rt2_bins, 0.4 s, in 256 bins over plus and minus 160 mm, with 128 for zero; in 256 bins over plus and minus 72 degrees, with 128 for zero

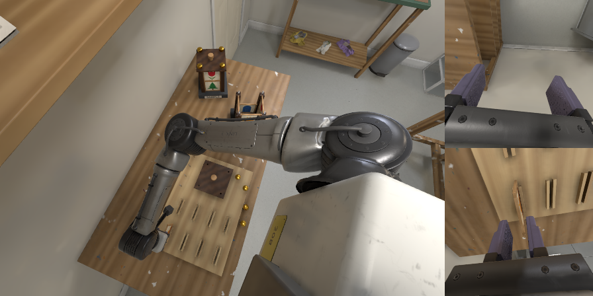R 363 114 138, 0 0 -100, -99 -13 0, 24. L 279 518 287, 0 0 -100, 0 100 0, 94. Base. Head -62 68. Camera 186 -50 861, 17 -33 -93, -89 -46 0

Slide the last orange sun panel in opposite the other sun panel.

0 128 128 115 128 128 128 189 128 128 128 128 128 128 0 128 128 128 128 128
